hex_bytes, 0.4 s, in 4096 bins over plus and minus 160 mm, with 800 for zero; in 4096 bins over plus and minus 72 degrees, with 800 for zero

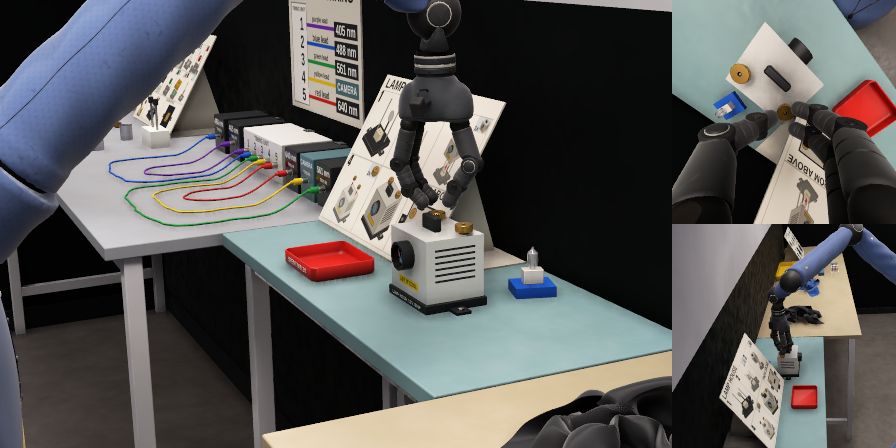R 139 378 1612, 1 100 0, -88 1 47, 14, tips 0 -19 176, 15 18 178, -15 17 178. Base. Camera 525, -1 25 97, 100 3 0

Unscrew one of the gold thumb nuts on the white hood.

81D80D7F9801800CFCFFF80083B8008007A87F68007B9801800800800
